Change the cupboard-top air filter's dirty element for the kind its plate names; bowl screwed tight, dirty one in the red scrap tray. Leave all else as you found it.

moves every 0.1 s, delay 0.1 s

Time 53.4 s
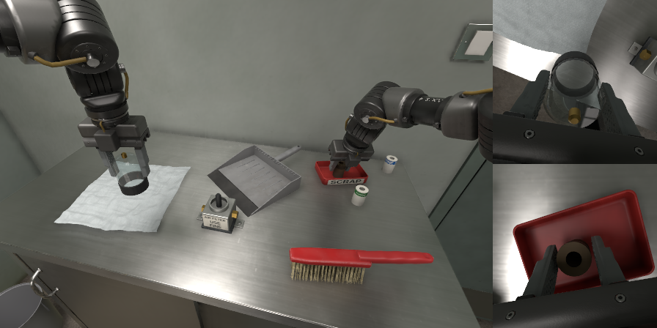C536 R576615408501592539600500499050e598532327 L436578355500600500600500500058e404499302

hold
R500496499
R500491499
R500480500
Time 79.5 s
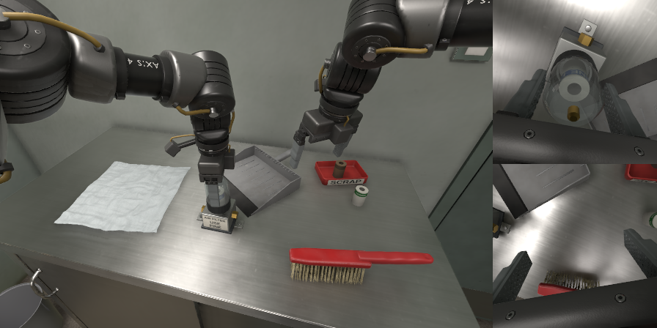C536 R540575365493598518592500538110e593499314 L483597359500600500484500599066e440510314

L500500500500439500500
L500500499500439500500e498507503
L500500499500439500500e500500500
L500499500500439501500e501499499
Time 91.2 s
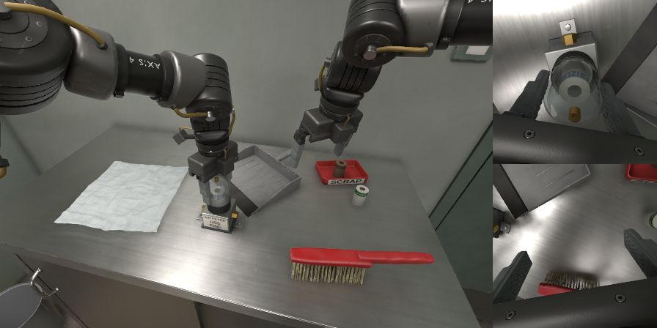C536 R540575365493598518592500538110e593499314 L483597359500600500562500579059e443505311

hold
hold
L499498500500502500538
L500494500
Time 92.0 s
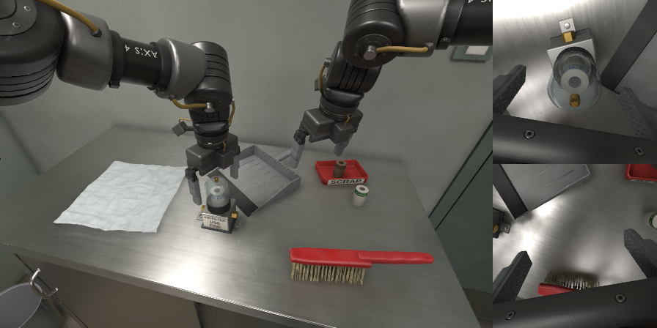C536 R540575365493598518592500538110e593499314 L482588359500600500565500576110e444500308

L475458498
L460468496
L452478496
L450485495
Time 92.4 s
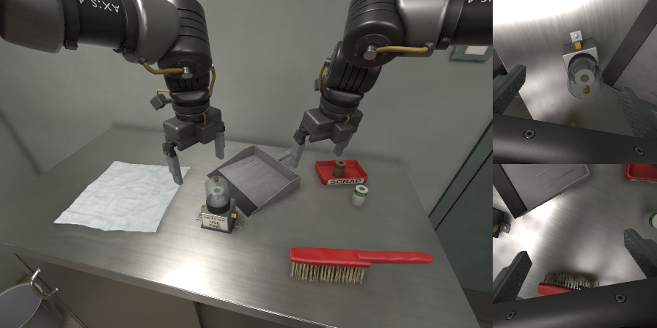C536 R540575365493598518592500538110e593499314 L470575358500600500565500576110e435491302

L456487496
L468490497
L479493498
L490497499
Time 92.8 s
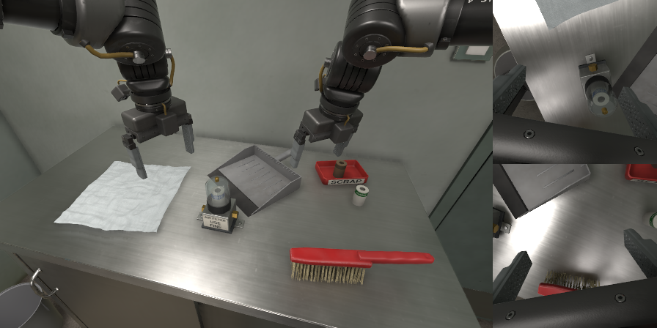C536 R540575365493598518592500538110e593499314 L456571357500600500565500576110e426487299

hold
hold
hold
hold
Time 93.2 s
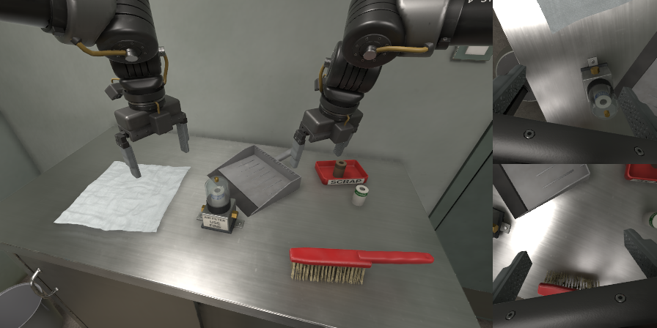C536 R540575365493598518592500538110e593499314 L455571356500600500565500576110e425487298

hold
hold
hold
hold
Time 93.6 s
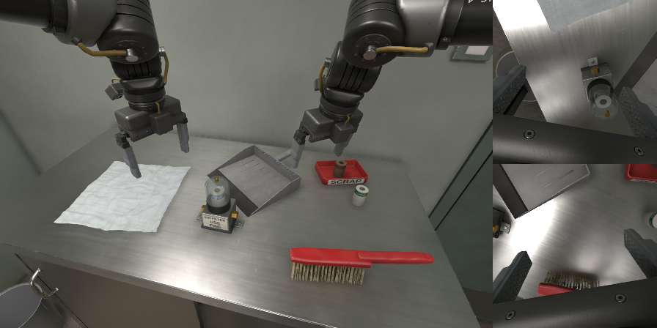C536 R540575365493598518592500538110e593499314 L455571356500600500565500576110e425487298

hold
hold
hold
hold
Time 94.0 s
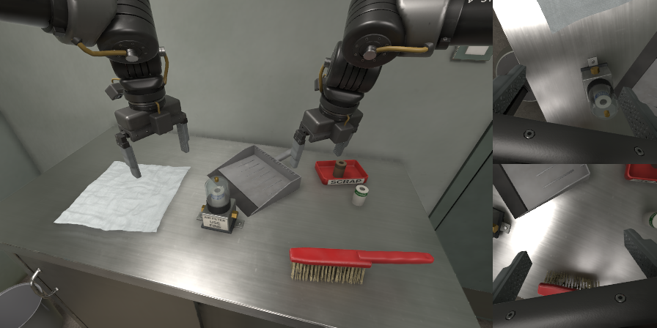C536 R540575365493598518592500538110e593499314 L455571356500600500565500576110e425487298

done
